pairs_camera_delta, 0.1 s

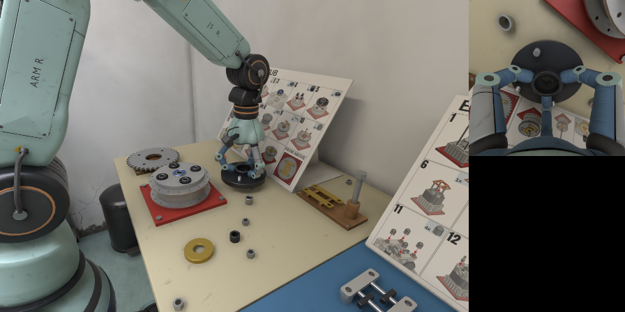R 26 40 652, -1 91 42, -53 -37 77, 42, tips 0 -30 134, 26 15 133, -23 12 131. Base. Camera 345, 1 -91 -42

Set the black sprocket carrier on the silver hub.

position x=-2 y=-23 z=-13 rotation rx=+0.1 ry=+0.0 rz=+0.0 grip=-15 thumb thumb_x=+0 thumb_y=+14 thumb_z=-6 index index_x=-19 index_y=-11 index_z=-11 middle middle_x=+18 middle_y=-9 middle_z=-11
